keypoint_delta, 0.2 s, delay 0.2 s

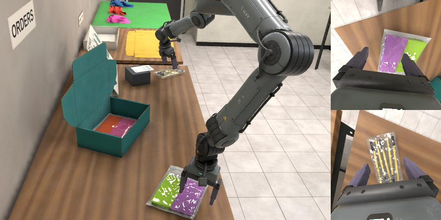R 68 797 1985, 25 95 17, 58 0 -82, 94. L 143 794 863, -9 99 4, -93 -10 36, 94. Base. Camera 863, 2 49 87, 100 -5 0

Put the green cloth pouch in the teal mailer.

R500500500 L504504497500500501500500501
